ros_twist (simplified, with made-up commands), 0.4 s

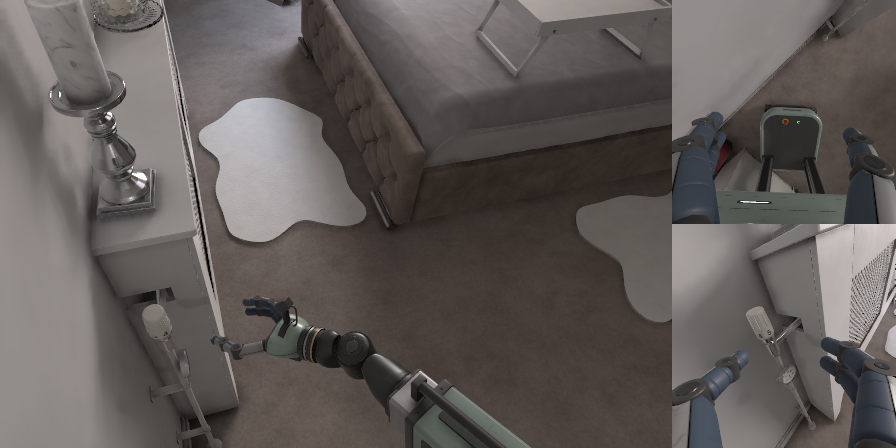R 688 -294 791, 95 8 -30, 1 -97 -25, 79, tips 0 -48 146, 12 48 147, -12 48 147. L 478 74 927, 1 0 -100, 0 -100 0, 126, tips 0 75 145, 12 -74 147, -12 -74 147. Camera 347 34 1612, 28 -59 -76, -88 -47 5

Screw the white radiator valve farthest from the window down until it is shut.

right_twist: {linear: {x: 0.101, y: 0.108, z: -0.025}, angular: {x: -0.32, y: -0.16, z: -0.54}}
right_gripper: {position: 0.070}
right_thumb: {thumb_x: 0.000, thumb_y: 0.018, thumb_z: -0.001}
right_index: {index_x: 0.000, index_y: -0.013, index_z: 0.000}
right_middle: {middle_x: 0.000, middle_y: -0.013, middle_z: 0.000}
left_twist: {linear: {x: 0.000, y: 0.000, z: 0.000}, angular: {x: 0.00, y: 0.00, z: 0.00}}
left_gripper: {position: 0.126}
left_thumb: {thumb_x: 0.000, thumb_y: 0.000, thumb_z: 0.000}
left_index: {index_x: 0.000, index_y: 0.000, index_z: 0.000}
left_middle: {middle_x: 0.000, middle_y: 0.000, middle_z: 0.000}
